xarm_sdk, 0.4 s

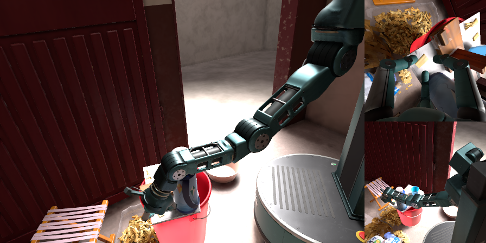R 593 333 372, 30 -38 -87, -40 -88 25, 39, tips 0 -28 152, 24 14 152, -24 14 152. Camera 291 795 979, 32 -83 -46, -95 -31 -9
arm.set_servo_cartesian([593.2, 333.1, 371.7, 164.1, -24.9, -17.7])
arm.set_gripper_position(226)
arm.move_thumb(0.0, -28.4, 152.3)
arm.move_index(24.2, 14.0, 152.4)
arm.move_middle(-23.8, 13.8, 152.4)

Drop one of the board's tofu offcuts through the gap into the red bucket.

arm.set_servo_cartesian([597.6, 326.5, 350.9, 164.0, -25.3, -17.4])
arm.set_gripper_position(229)
arm.move_thumb(0.0, -28.5, 152.3)
arm.move_index(24.3, 14.7, 152.5)
arm.move_middle(-24.3, 13.7, 152.5)
